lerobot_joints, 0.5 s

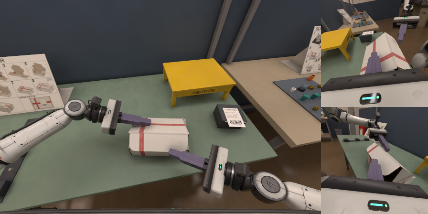R joints 5 68 -60 135 121 3 93, 303 -43 140, 43 86 -27, 90 -44 0, 0. L joints 32 50 -50 101 119 -51 106, 430 53 144, 5 -93 -37, -100 -5 0, 0. Torso joints 393. Base. Head 0 50. Camera 147 0 577, 64 0 -76, 0 -100 0
{"right_j1.pos": 4.9, "right_j2.pos": 68.3, "right_j3.pos": -59.9, "right_j4.pos": 135.3, "right_j5.pos": 121.3, "right_j6.pos": 3.2, "right_j7.pos": 93.5, "right_grip.pos": 0, "left_j1.pos": 32.5, "left_j2.pos": 49.7, "left_j3.pos": -50.0, "left_j4.pos": 100.8, "left_j5.pos": 118.9, "left_j6.pos": -50.6, "left_j7.pos": 105.8, "left_grip.pos": 0, "t1.pos": 392.7, "forward.pos": 0.0, "left.pos": 0.0, "turn_left.pos": 0.0, "pan.pos": -0.1, "tilt.pos": 49.8}

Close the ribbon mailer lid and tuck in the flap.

{"right_j1.pos": 7.2, "right_j2.pos": 65.5, "right_j3.pos": -58.4, "right_j4.pos": 130.4, "right_j5.pos": 122.7, "right_j6.pos": -0.6, "right_j7.pos": 94.1, "right_grip.pos": 0, "left_j1.pos": 32.1, "left_j2.pos": 49.7, "left_j3.pos": -50.0, "left_j4.pos": 100.8, "left_j5.pos": 118.8, "left_j6.pos": -50.5, "left_j7.pos": 105.5, "left_grip.pos": 0, "t1.pos": 392.6, "forward.pos": 0.0, "left.pos": 0.1, "turn_left.pos": 0.0, "pan.pos": -0.1, "tilt.pos": 49.8}
